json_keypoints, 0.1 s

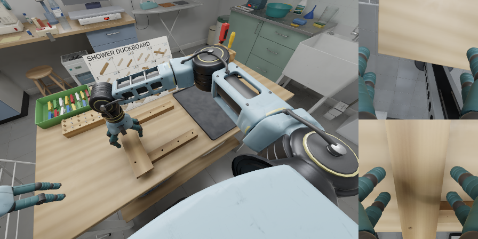R 460 -7 75, 0 0 -100, 0 -100 0, 77, tips 19 -47 131, 19 46 131, -19 46 131, -19 -46 131. L 330 272 153, 0 0 -100, 20 -98 0, 112, tips 19 66 131, 19 -66 131, -19 -66 131, -19 66 131. Base. Head -32 53. Camera 116 -38 553, 51 -33 -80, -54 -84 0
{"right": {"points": [460.1, -6.3, 195.5, 460.6, 41.8, 75.4, 460.1, -54.8, 75.6], "thumb": [18.8, -46.5, 130.6], "index": [18.6, 46.3, 131.0], "middle": [-18.6, 46.4, 131.2], "ring": [-18.6, -46.2, 131.3]}, "left": {"points": [329.3, 272.0, 273.1, 342.7, 207.5, 153.1, 316.3, 336.6, 153.1], "thumb": [18.6, 66.1, 131.0], "index": [18.6, -66.1, 131.0], "middle": [-18.6, -66.1, 131.0], "ring": [-18.6, 66.1, 131.0]}, "base": [0.0, 0.0, 0.000], "head": [-0.566, 0.918]}

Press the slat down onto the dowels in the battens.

{"right": {"points": [444.5, -7.7, 204.9, 444.8, 40.2, 84.9, 444.3, -55.9, 85.0], "thumb": [18.8, -46.4, 130.6], "index": [18.6, 45.9, 131.1], "middle": [-18.6, 46.0, 131.3], "ring": [-18.6, -45.9, 131.3]}, "left": {"points": [329.4, 272.1, 273.1, 342.8, 207.6, 153.1, 316.4, 336.6, 153.0]}, "base": [0.2, -0.1, 0.000]}
